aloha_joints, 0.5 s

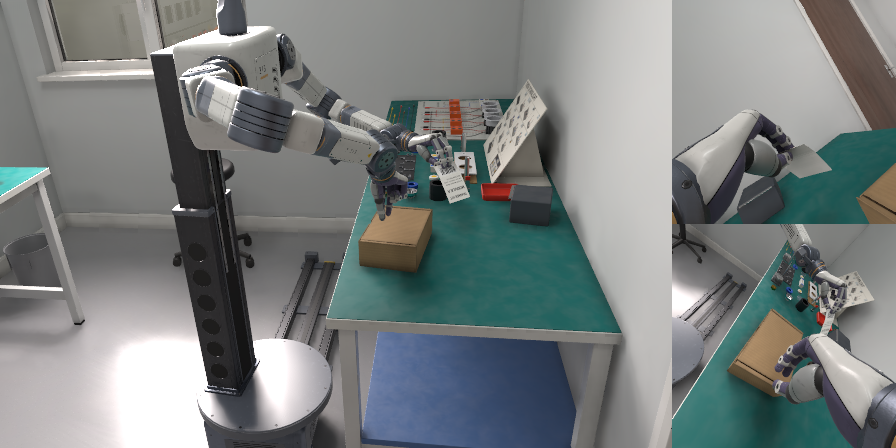R joints 96 51 -120 113 108 -33 -40, 441 -126 170, 0 0 -100, 9 100 0, 10, tips 15 34 125, 23 59 125, 7 59 125, -10 40 66, -21 39 60. L joints 12 52 -38 105 43 8 14, 562 173 185, 59 -54 -60, -56 26 -78, 0, tips 14 -42 123, 23 -51 125, 6 -54 125, -10 -43 56, -22 -42 51. Torso joints 787. Base. Camera 665 -1367 764, -24 86 -44, 97 24 -6
[0.215, 0.911, -0.669, 1.832, 0.750, 0.139, 0.243, 0.00, 0.014, -0.042, 0.123, 0.023, -0.051, 0.125, 0.006, -0.054, 0.125, -0.010, -0.043, 0.056, -0.022, -0.042, 0.051, 1.677, 0.898, -2.100, 1.981, 1.889, -0.569, -0.698, 0.11, 0.015, 0.034, 0.125, 0.023, 0.059, 0.125, 0.007, 0.059, 0.125, -0.010, 0.040, 0.066, -0.021, 0.039, 0.060, 0.787, 0.000, 0.000, 0.000]

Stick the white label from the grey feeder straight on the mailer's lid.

[0.732, 1.025, -1.321, 1.787, 0.492, 0.409, 0.664, 0.00, 0.016, -0.054, 0.119, 0.021, -0.042, 0.121, 0.006, -0.048, 0.122, -0.010, -0.043, 0.056, -0.022, -0.042, 0.051, 1.666, 0.889, -2.101, 1.973, 1.883, -0.560, -0.697, 0.10, 0.015, 0.034, 0.125, 0.024, 0.059, 0.126, 0.007, 0.059, 0.125, -0.011, 0.040, 0.066, -0.021, 0.039, 0.060, 0.787, 0.000, 0.000, 0.000]
